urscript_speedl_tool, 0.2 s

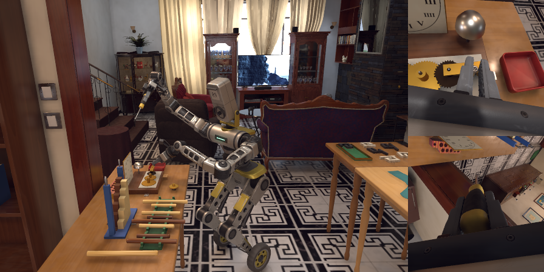R -369 319 1789, -28 64 -71, 49 -54 -68, 29. L -307 665 1661, -78 57 26, 32 1 95, 10. Base. Camera 1553, -1 29 96, 100 2 0

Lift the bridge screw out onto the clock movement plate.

speedl(in_tool([0.000, 0.000, 0.000, 0.00, 0.00, 0.00]), a=5) # right
rq_move(211) # right
speedl(in_tool([-0.123, 0.026, -0.098, 0.00, 0.00, 0.00]), a=5) # left
rq_move(254) # left
set_base([0.000, 0.000, 0.00])
